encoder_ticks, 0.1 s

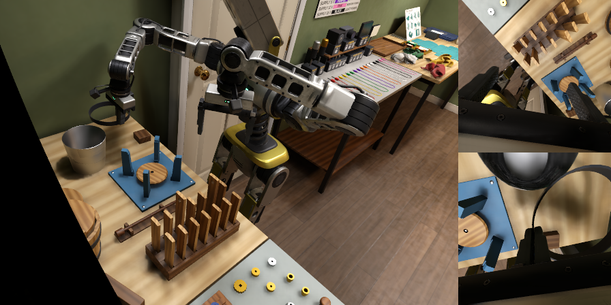R joints 103 52 -105 105 -88 87 -137, 443 -252 169, 2 -11 -99, 15 -98 11, 3. L joints 142 50 -110 105 -53 102 -81, 360 220 392, 0 0 -100, 71 -71 0, 110. Torso joints 466. Base. Camera 812 711 864, -55 -56 -62, -78 61 14
3215,2634,855,3241,1044,3043,493,3,3664,2613,800,3248,1446,3209,1124,110,466,0,0,2048

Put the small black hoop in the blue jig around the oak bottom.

3217,2553,856,3265,1059,3035,577,0,3663,2614,799,3249,1445,3207,1124,110,467,0,0,2048
